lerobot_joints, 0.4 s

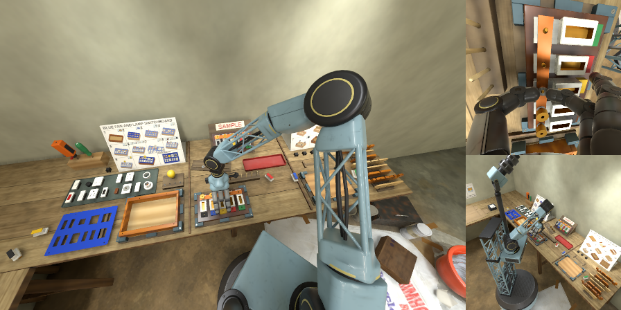R joints -30 51 48 115 -46 46 -119, 253 509 52, -12 -13 -98, -69 -70 18, 9, tips 0 -19 158, 30 95 176, 0 14 160, -30 94 176. Torso joints 539. Base. Head 35 52. Camera 1 253 863, 50 35 -79, 58 -82 0
{"j1.pos": -30.1, "j2.pos": 50.7, "j3.pos": 47.7, "j4.pos": 115.4, "j5.pos": -45.7, "j6.pos": 46.3, "j7.pos": -119.1, "grip.pos": 6, "thumb_x.pos": 0.0, "thumb_y.pos": -18.5, "thumb_z.pos": 158.2, "index_x.pos": 30.3, "index_y.pos": 95.0, "index_z.pos": 176.3, "middle_x.pos": 0.0, "middle_y.pos": 14.1, "middle_z.pos": 159.8, "ring_x.pos": -30.3, "ring_y.pos": 94.1, "ring_z.pos": 176.0, "t1.pos": 539.4, "forward.pos": 0.0, "left.pos": 0.0, "turn_left.pos": 0.0, "pan.pos": 35.3, "tilt.pos": 52.1}

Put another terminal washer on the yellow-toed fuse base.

{"j1.pos": -30.1, "j2.pos": 50.7, "j3.pos": 47.7, "j4.pos": 115.4, "j5.pos": -45.7, "j6.pos": 46.3, "j7.pos": -119.1, "grip.pos": 9, "thumb_x.pos": 0.0, "thumb_y.pos": -20.6, "thumb_z.pos": 158.1, "index_x.pos": 30.3, "index_y.pos": 95.4, "index_z.pos": 176.2, "middle_x.pos": 0.0, "middle_y.pos": 16.5, "middle_z.pos": 159.5, "ring_x.pos": -30.3, "ring_y.pos": 94.2, "ring_z.pos": 175.9, "t1.pos": 539.4, "forward.pos": 0.0, "left.pos": 0.0, "turn_left.pos": 0.0, "pan.pos": 35.1, "tilt.pos": 52.1}
